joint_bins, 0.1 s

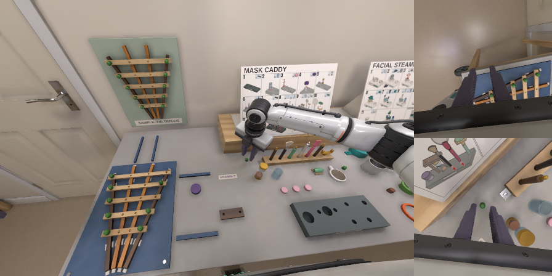R joints 74 42 -84 94 69 -88 -74, 510 -243 48, 10 -12 -99, -80 -60 -1, 30. L joints 103 101 -90 122 -85 103 -73, 290 460 196, 0 0 -100, 100 -9 0, 30. Torso joints 352. Base. Head -7 45. Camera 150 -10 543, 70 -9 -71, -13 -99 0

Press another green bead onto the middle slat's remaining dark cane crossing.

125 127 127 126 126 132 128 59 128 128 128 128 128 128 128 60 128 128 128 128 128 128
